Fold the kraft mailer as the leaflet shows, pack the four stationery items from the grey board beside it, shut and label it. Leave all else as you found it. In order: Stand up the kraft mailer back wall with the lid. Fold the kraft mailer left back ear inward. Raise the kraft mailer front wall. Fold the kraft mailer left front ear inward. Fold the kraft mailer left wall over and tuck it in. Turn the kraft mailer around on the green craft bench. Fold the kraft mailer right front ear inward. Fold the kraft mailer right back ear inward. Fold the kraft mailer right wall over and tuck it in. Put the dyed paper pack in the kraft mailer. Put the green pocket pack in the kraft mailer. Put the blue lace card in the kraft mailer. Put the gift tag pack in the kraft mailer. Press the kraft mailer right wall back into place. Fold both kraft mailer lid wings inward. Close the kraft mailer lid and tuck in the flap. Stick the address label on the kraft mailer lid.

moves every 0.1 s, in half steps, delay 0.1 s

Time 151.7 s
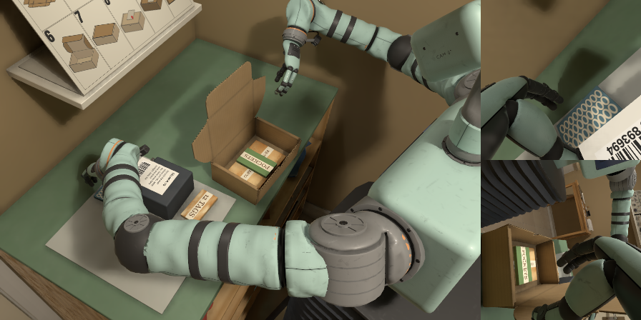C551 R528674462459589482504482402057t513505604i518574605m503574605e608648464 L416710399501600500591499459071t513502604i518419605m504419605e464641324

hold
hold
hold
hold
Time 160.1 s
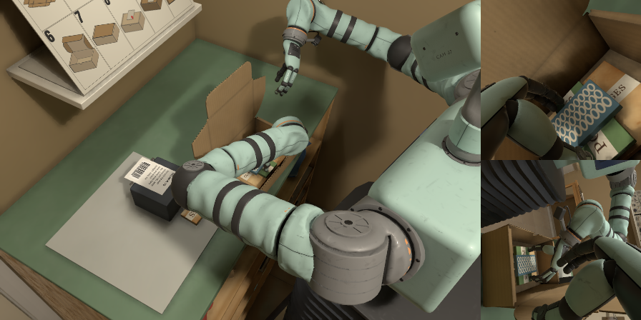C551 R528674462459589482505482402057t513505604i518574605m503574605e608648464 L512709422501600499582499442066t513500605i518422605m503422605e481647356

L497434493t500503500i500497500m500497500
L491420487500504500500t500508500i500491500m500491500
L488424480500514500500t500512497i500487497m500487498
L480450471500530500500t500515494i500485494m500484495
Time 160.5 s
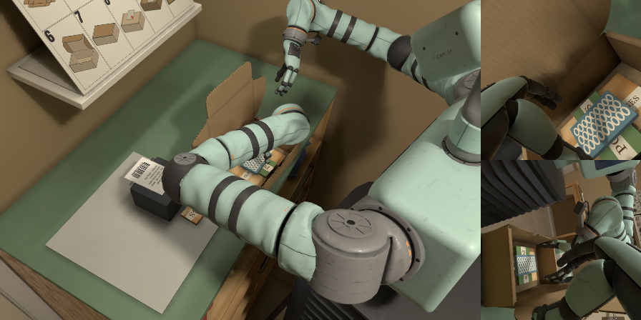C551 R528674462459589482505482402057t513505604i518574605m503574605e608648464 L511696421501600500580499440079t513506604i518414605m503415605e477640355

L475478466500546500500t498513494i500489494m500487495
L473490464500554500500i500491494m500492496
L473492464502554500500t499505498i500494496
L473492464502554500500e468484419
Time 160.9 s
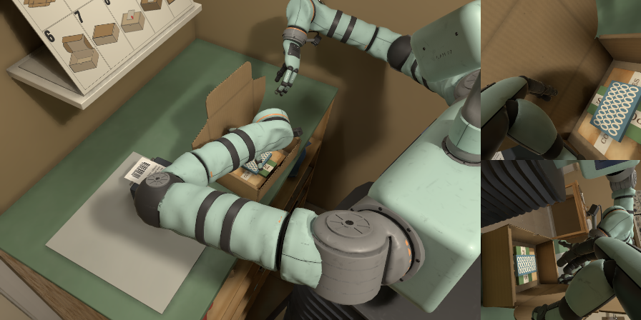C551 R528674462459589482505482402057t513505604i518574605m503574605e608648464 L505691414500600500554500416081t511520598i518403600m503401600e469637341

L473492464500554500500t500501499
L473494464500554500500t499500499
L473494464500554500500t501499500
L471494465500556498500
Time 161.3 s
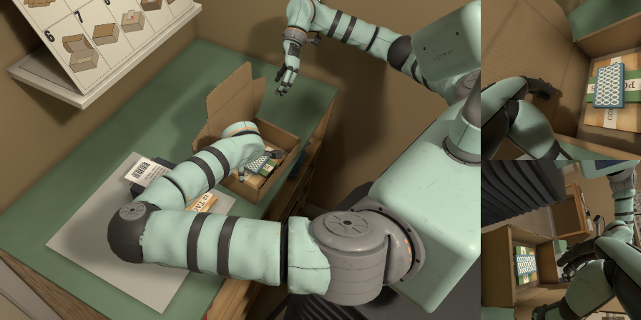C551 R528674462459589482505482402057t513505604i518574605m503574605e608648464 L500690407500600500521500402081t511521598i518401598m503400599e462633324

L465498464500556498500
L456502462502554498500
L452504460500554498500
L448504461500554500500
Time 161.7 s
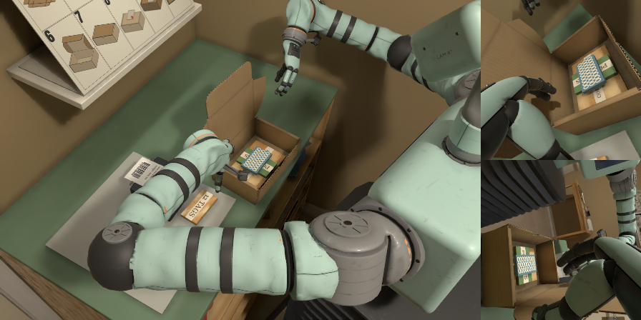C551 R528674462459589482505482402057t513505604i518574605m503574605e607648464 L491691398500600501474501403081t512521598i518401598m503400599e460625311

L448508463502550500500
L448532461502532498500
L450550461500514498500
L468536473
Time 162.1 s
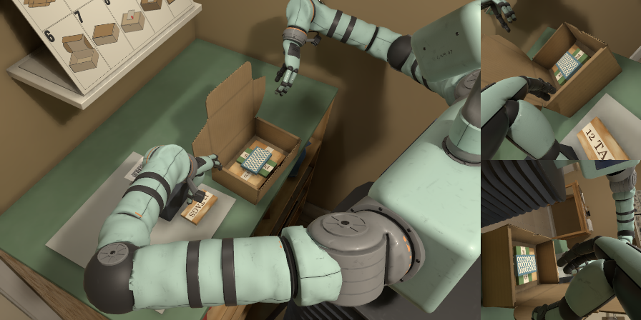C551 R528674462459589482504482402057t513505604i518574605m503574605e607648464 L479696390501600502447502416081t512521598i518401598m503400599e461626304

L492512489
hold
hold
hold
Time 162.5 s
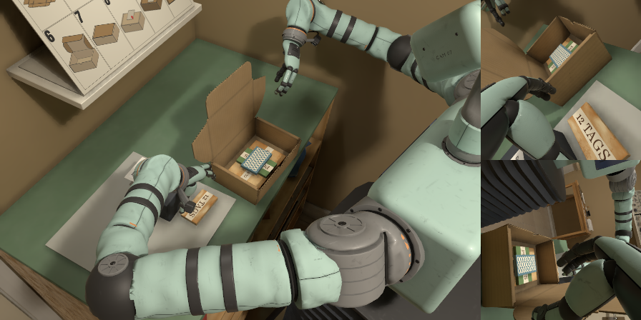C551 R528674462459589482505482402057t513505604i518574605m503574605e607648464 L476699388501600501446502416081t512521598i518401598m503400599e461629301

hold
L502498500
L502498502
L502496502
hold
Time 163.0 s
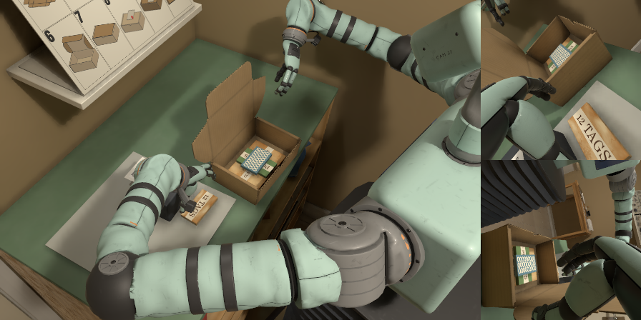C551 R528674462459589482505482402057t513505604i518574605m503574605e607648464 L476699389501600501446502416081t512521598i518401598m503400599e461629302

hold
hold
L502524500t498503498i500497498m500497498
L505548503
L505552503i500498498e501530518
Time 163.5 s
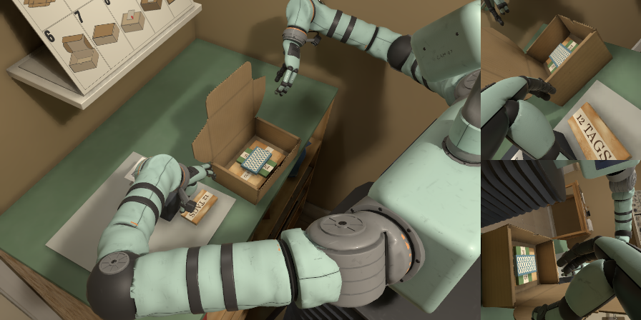C551 R528674462459589482505482402057t513505604i518574605m503574605e607648464 L476700389501600501446502416081t512521598i518401598m503400599e461630302

L502544502t502501499
L502540500
L502534498
L504518497
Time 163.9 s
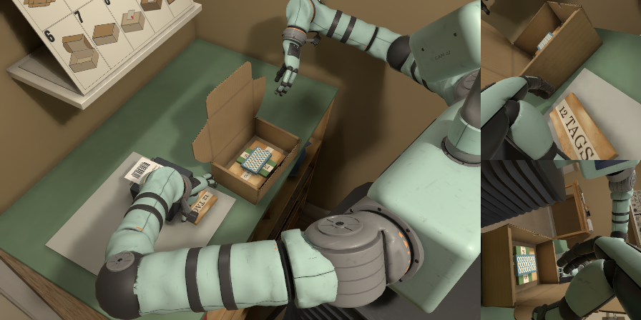C551 R528674462459589482505482402057t513505604i518574605m503574605e608648464 L477713389501600501446502416081t512523596i518398596m503397597e462637305

hold
hold
hold
Lt500495503i500505504m500506504
Lt500489506i500511507m500512507
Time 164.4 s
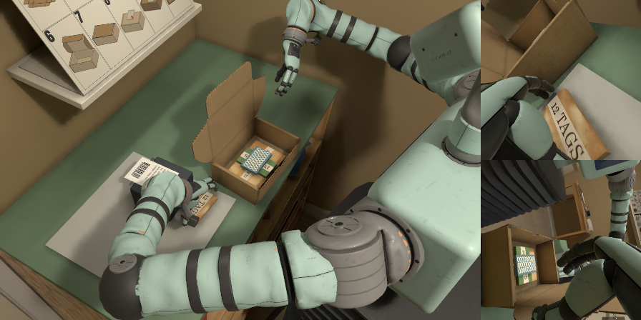C551 R528674462459589482505482402057t513505604i518574605m503574605e608648464 L477715389501600501446502416081t513523596i518398596m503397597e462639305

Lt500489507i500512508m500513507
Li500514506m500513504
Lt500503498i500503501m500513502
Lt500496502i500504502m500499500
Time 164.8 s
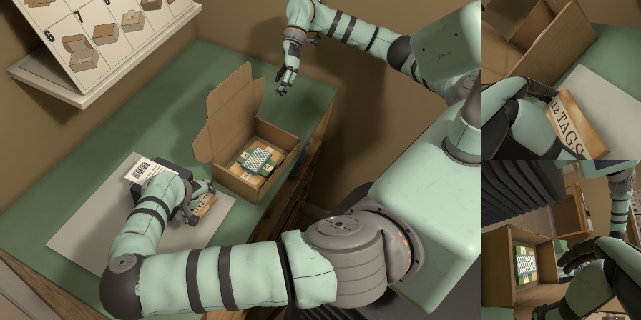C551 R528674462459589482505482402057t513505604i518574605m503574605e608648464 L477715389501600501446502416081t513515602i518407602m503407604e462638305

L500502498t500485505i500504502m500497500
Lm500497499
Lt500484505i500506502m500499500
Lm500502500
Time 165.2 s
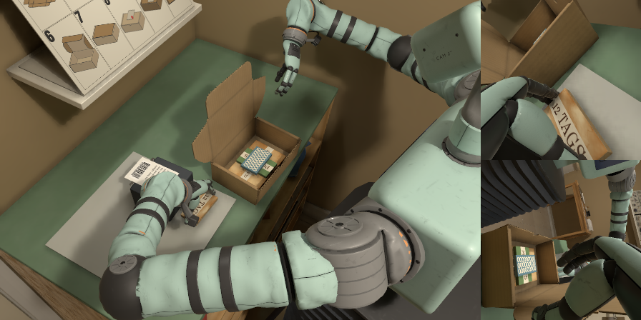C551 R528674462459589482505482402057t513505604i518574605m503574605e607648464 L477715389501600502446502416081t513515602i518409603m503409604e462639305

Lm500503501
hold
hold
Lt500487504i499505502m500501500
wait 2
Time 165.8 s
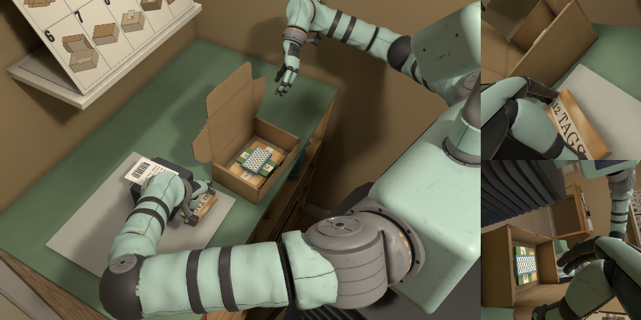C551 R528674462459589482505482402057t513505604i518574605m503574605e607648464 L477715389501600501446502416081t513515602i518409603m503409604e462638305

L502488500
L502472500
L502450500t500487504i500507503m500503501
L504436499
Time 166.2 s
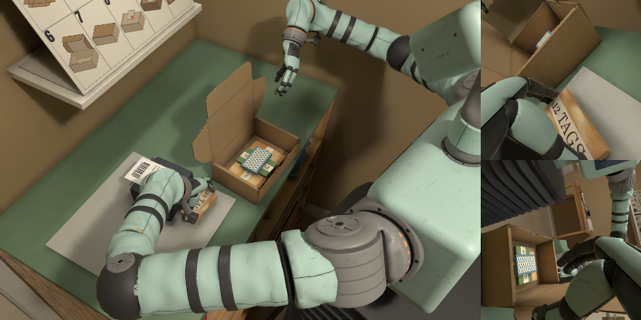C551 R528674462459589482505482402057t513505604i518574605m503574605e607648464 L477711389501600501446502416081t513514602i518408603m503409604e462637305

L504454497t500486504i500509503m500505501
L502482498t500485504i499510503
Lt500484504i499511503m500506501
L502498500t500483504i499511504
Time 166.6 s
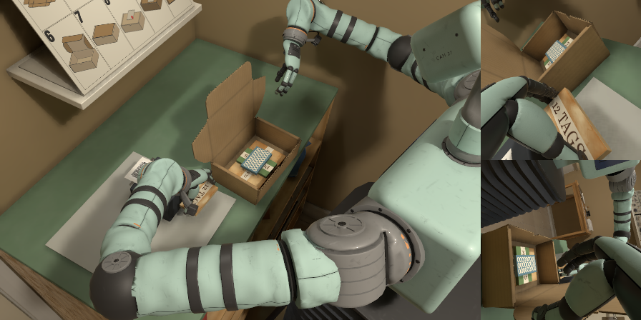C551 R528674462459589482505482402057t513505604i518574605m503574605e608648464 L477704389501600501446502416081t513513602i518408603m503409604e461632303

L506492501
L523458512
L542426529
L564434545500502500500e495460548
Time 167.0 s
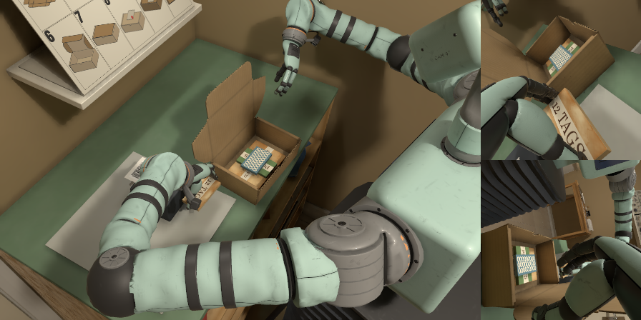C551 R528674462459589482505482402057t513505604i518574605m503574605e608648464 L480698391501600501446502416081t513513603i518408603m503409604e461630304

L578458556500506500500e499480567
L581478564500506500500e503496579
L582488568500504500500
L579496572
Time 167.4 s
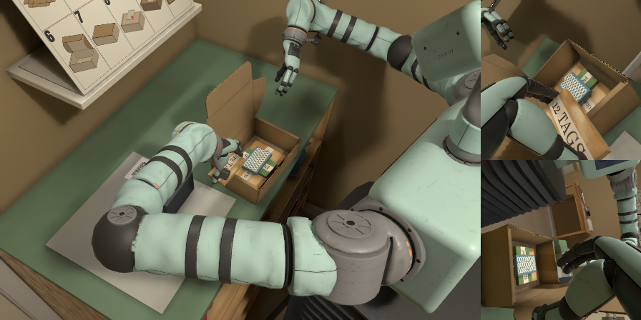C551 R528674462459589482505482402057t513505604i518574605m503574605e607647464 L494690402501600501443501418081t513512603i518408603m503409604e461624317

L574504576502502500500
L563522575
L552540569
L531554543
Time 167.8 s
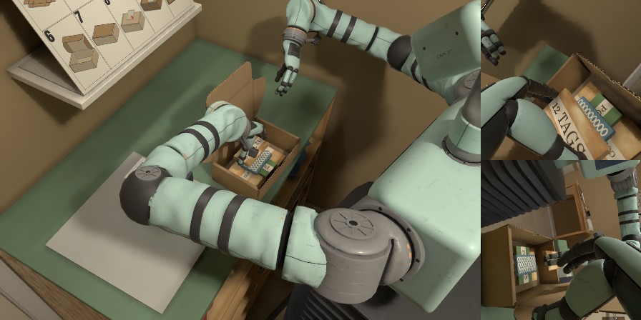C551 R528674462459589482505482402057t513505604i518574605m503574605e607648464 L511694421501600501442501419081t513512603i518408603m503409604e465627337

L513562516
L502552502
L499538496
L499520496
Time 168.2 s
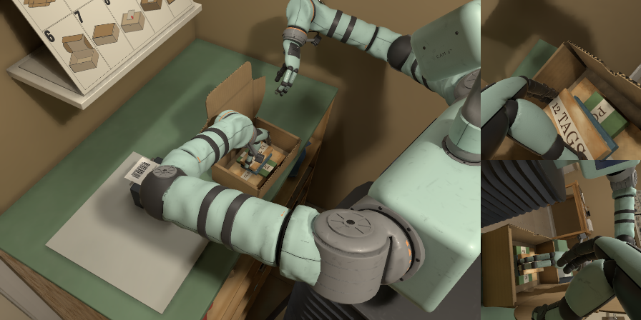C551 R528674462459589482505482402057t513505604i518574605m503574605e608648464 L514706425501600501442501418081t513512603i518408603m503409604e470637345

hold
hold
hold
Lt500488504i500509503m500505501
Lt500496501i500503501m500502500
